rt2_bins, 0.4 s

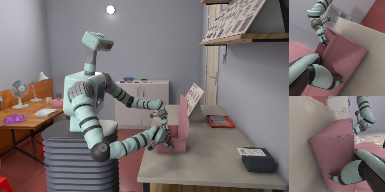R 525 -126 33, 60 14 -79, -2 99 17, 7, tips 15 37 104, 17 55 104, 4 57 104. L 502 118 28, 28 -13 -95, -8 98 -16, 6, tips 13 -39 103, 17 -57 104, 3 -58 104. Base. Camera 433 -1316 573, -5 98 -20, 100 5 -2

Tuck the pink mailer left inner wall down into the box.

0 128 128 128 128 128 128 255 128 128 128 128 128 128 128 128 128 132 126 128 132 58 139 255 126 137 134 129 121 131 128 124 130 128 128 128
